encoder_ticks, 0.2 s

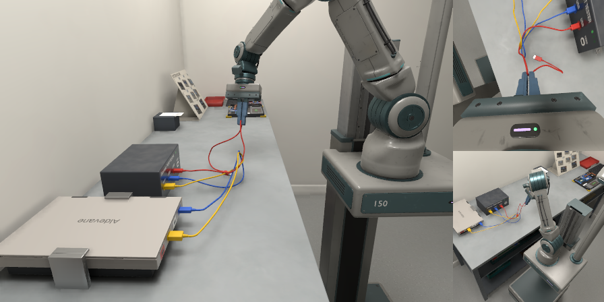R joints 87 26 -46 109 42 70 -138, -115 -404 168, 37 -10 -92, -26 -97 0, 3. Torso joints 533. Base. Camera 841 -433 398, -94 -2 -33, -1 100 -3
3040,2348,1521,3293,2523,2840,475,3,533,0,0,2048

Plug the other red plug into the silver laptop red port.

3036,2343,1534,3362,2516,2784,411,0,533,0,0,2048
